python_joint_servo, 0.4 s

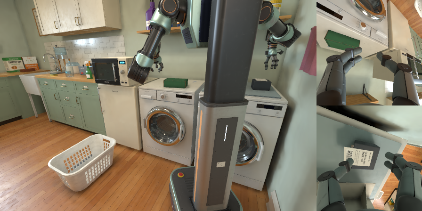R joints 20 65 62 57 -108 169, 371 -677 1042, -20 6 -98, -95 24 21, 74, tips 0 -46 145, 12 45 146, -12 44 147. L joints -15 29 141 20 -79 -68, 447 258 1055, 67 -9 -74, 6 100 -6, 34, tips 0 26 145, 12 -25 146, -12 -25 147. Torso joints 822. Base. Camera -736 387 1195, 93 -11 -35, -13 -99 -3
right.servo_j([0.345, 1.134, 1.083, 0.991, -1.889, 2.944])
right.gripper.move(0.074)
right.move_thumb(0.000, -0.046, 0.145)
right.move_index(0.012, 0.045, 0.146)
right.move_middle(-0.012, 0.044, 0.147)
left.servo_j([-0.269, 0.512, 2.468, 0.356, -1.372, -1.189])
left.gripper.move(0.034)
left.move_thumb(0.000, 0.026, 0.145)
left.move_index(0.012, -0.025, 0.146)
left.move_middle(-0.012, -0.025, 0.147)
torso.move(0.822)
base.move(0.000, 0.000, 0.000)

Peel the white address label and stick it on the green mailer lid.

right.servo_j([0.335, 1.140, 1.097, 1.002, -1.888, 2.956])
right.move_thumb(0.000, -0.047, 0.145)
right.move_middle(-0.012, 0.045, 0.147)
left.servo_j([-0.272, 0.533, 2.465, 0.366, -1.361, -1.174])
base.move(-0.010, -0.062, 0.086)
